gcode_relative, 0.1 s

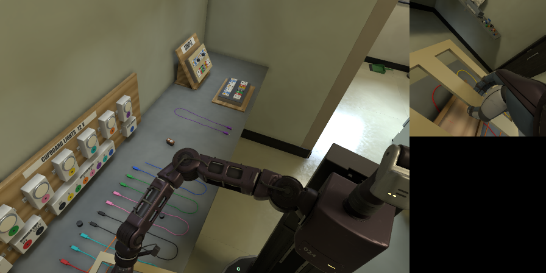R 477 -421 117, 0 0 -100, 93 37 0, 25, tips 12 21 104, 19 59 105, 5 59 105, -9 36 47, -18 35 43. Base. Camera 580 -162 1026, -62 -36 -70, -58 81 10

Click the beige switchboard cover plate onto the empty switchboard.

G91 G1 X0.5 Y0.4 Z-0.1 A0.0 B0.0 C0.0 S10.6
M100 (base) -1.2 -1.3 -0.3
